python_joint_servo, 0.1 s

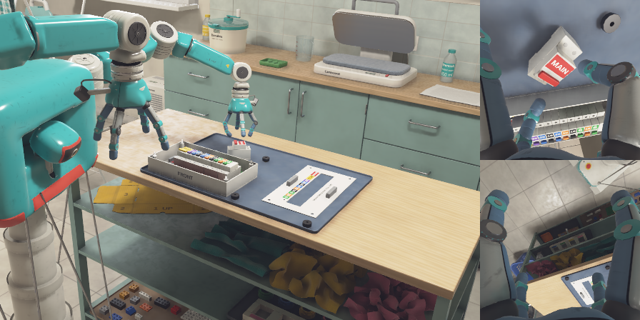R joints 129 58 -95 102 -50 87 154, 392 -150 367, 0 0 -100, 0 100 0, 126, tips 0 -73 123, 72 0 123, 0 72 123, -72 0 123. L joints 79 91 -109 65 -47 65 -4, 418 636 99, 8 -19 -98, 93 37 0, 56, tips 0 35 123, 92 0 112, 0 -35 123, -96 0 109. Torso joints 449. Base. Camera 832 -1024 756, -22 89 -40, 97 26 4
right.servo_j([2.248, 1.013, -1.667, 1.782, -0.880, 1.520, 2.696])
right.gripper.move(0.126)
right.move_thumb(0.000, -0.073, 0.123)
right.move_index(0.072, 0.000, 0.123)
right.move_middle(0.000, 0.072, 0.123)
right.move_ring(-0.072, 0.000, 0.123)
left.servo_j([1.384, 1.587, -1.910, 1.132, -0.821, 1.138, -0.061])
left.gripper.move(0.056)
left.move_thumb(0.000, 0.035, 0.123)
left.move_index(0.092, 0.000, 0.112)
left.move_middle(0.000, -0.035, 0.123)
left.move_ring(-0.096, 0.000, 0.109)
torso.move(0.449)
base.move(0.000, 0.000, 0.000)

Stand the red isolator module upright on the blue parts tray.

right.servo_j([2.247, 1.012, -1.667, 1.781, -0.880, 1.520, 2.695])
left.servo_j([1.345, 1.568, -1.908, 1.122, -0.804, 1.106, -0.080])
left.gripper.move(0.055)
left.move_thumb(0.000, 0.034, 0.123)
left.move_index(0.096, 0.000, 0.108)
left.move_middle(0.000, -0.034, 0.123)
left.move_ring(-0.097, 0.000, 0.108)
